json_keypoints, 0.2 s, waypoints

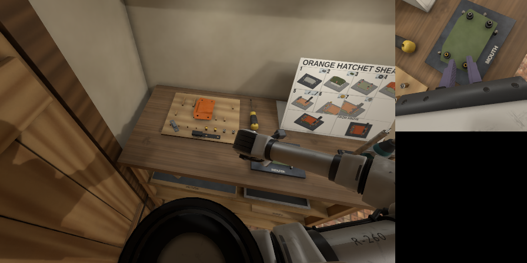R 566 -290 55, 27 -56 -78, -90 -43 0, 23. Base. Camera 244 -6 640, 61 -5 -79, -9 -100 0
{"arm": {"points": [533.8, -222.9, 148.9, 585.1, -281.0, 54.8, 546.6, -299.5, 55.0]}, "base": [0.0, 0.0, 0.000]}

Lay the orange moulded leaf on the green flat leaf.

{"arm": {"points": [560.6, -200.1, 167.9, 615.6, -255.1, 74.0, 578.7, -276.6, 74.7]}, "base": [-0.1, -0.1, 0.000]}
